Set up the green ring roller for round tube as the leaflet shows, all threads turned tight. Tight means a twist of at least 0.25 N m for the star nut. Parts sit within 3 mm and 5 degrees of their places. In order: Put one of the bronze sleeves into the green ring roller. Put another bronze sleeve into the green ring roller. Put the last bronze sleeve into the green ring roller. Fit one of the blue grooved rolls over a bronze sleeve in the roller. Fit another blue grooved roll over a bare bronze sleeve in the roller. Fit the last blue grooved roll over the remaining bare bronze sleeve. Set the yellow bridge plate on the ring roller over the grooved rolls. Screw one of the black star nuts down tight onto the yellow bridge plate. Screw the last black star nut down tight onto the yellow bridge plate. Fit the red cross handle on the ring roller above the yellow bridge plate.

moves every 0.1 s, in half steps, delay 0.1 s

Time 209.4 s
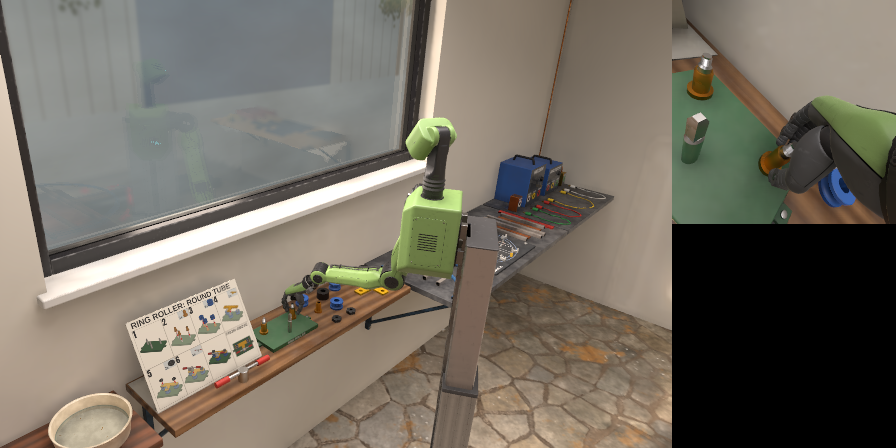C523 R473797711498600501410498544031t516524624i523571625m506570625r490540561e566737683

R500488500r500500503
R500478500499502502500
R501462498497504505500
R504450500498506508500t500498500i500502500m500502500
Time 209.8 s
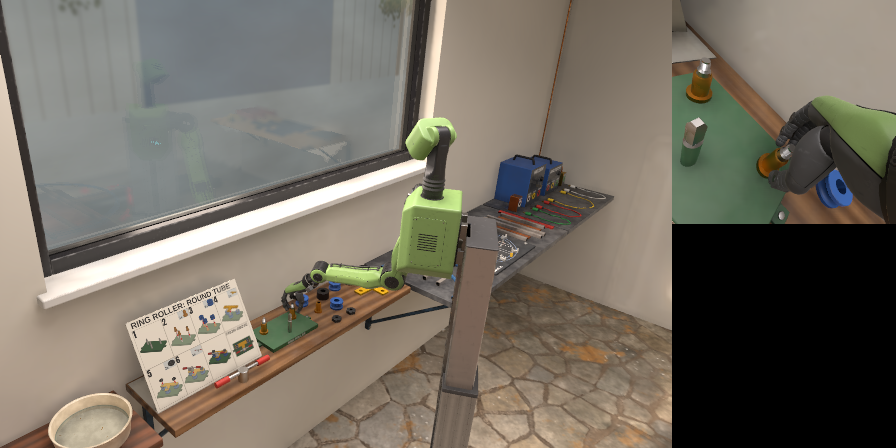C523 R473794711497600501411497545032t515523624i524570625m506570625r490540566e568737683

R512444508498508508500
R523450517500512504500
R545466536500516500500
R565486550502518496500
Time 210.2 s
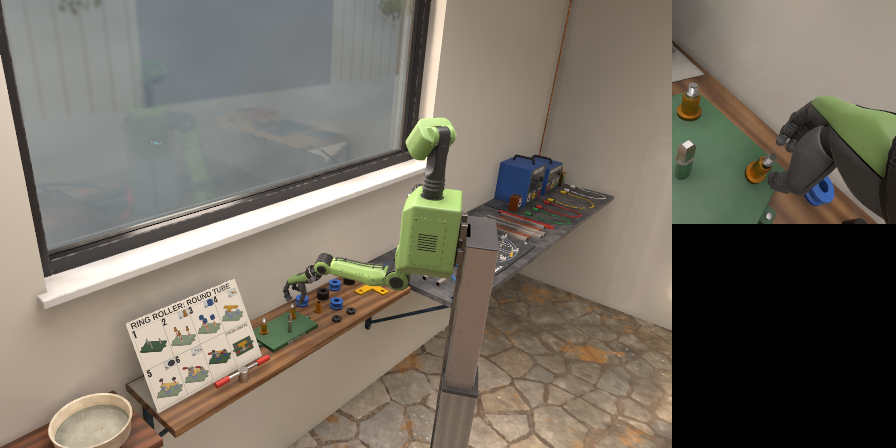C523 R476783713492600501414493551036t515521624i524572625m506572625r490540566e574738686

R575502561503520493500
R576512564502520490500
R568522558502522492500
R555528547498520495500
